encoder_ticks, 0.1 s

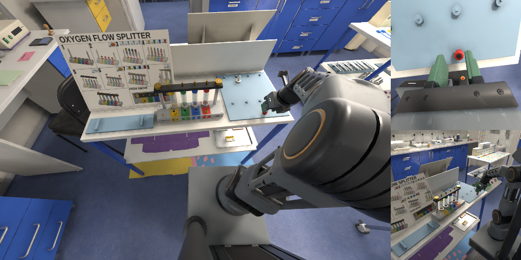R joints 33 -7 126 17 47 -49, 385 -161 59, 34 4 -94, 10 -100 0, 33. Torso joints 302. Base. Camera 8 165 495, 52 -1 -86, -1 -100 0
2421,1963,3477,2244,2585,1495,33,302,0,0,2048

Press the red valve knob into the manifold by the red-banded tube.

2429,1972,3474,2248,2581,1483,33,302,0,0,2048
